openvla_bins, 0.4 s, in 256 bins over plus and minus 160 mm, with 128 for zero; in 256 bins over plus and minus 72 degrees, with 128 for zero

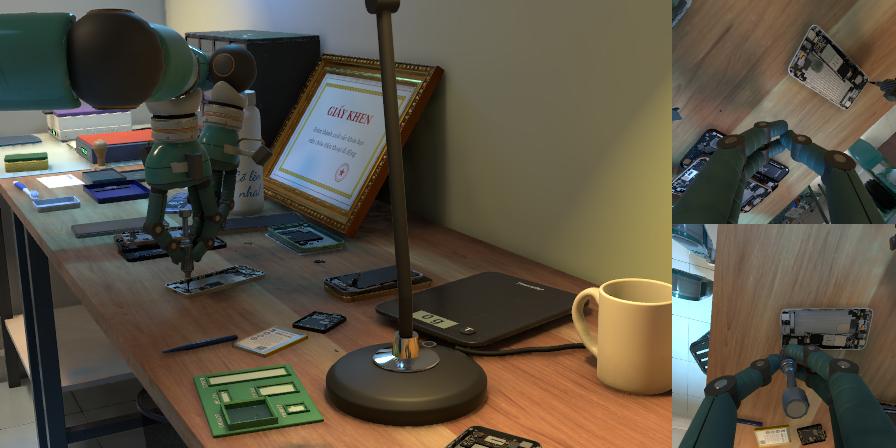R -199 35 1211, 3 97 25, 72 -19 67, 4, tips 0 -10 144, 12 9 146, -12 11 145. L -194 3 1367, -18 98 1, -34 -5 -94, 0, tips 0 4 144, 12 -4 146, -12 -5 146. Base. Camera 391, -2 -97 -25

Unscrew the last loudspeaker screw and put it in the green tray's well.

128 125 127 128 128 128 0 128 128 128 128 128 128 128 128 128 128 128 128 128 128 128 0 128 128 128 128 128 128 128 128 128 128 128 128
